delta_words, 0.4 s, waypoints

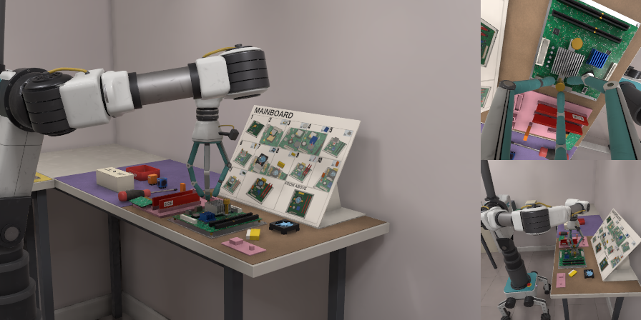R -86 449 1644, 0 100 0, -87 0 -50, 26, tips 0 -19 199, 17 10 199, -17 10 199. Base. Camera 510, 0 21 98, 100 0 0

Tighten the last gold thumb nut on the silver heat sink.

R right 0 ccw 62 open 1t500500500i500500500m500499500 B500500500
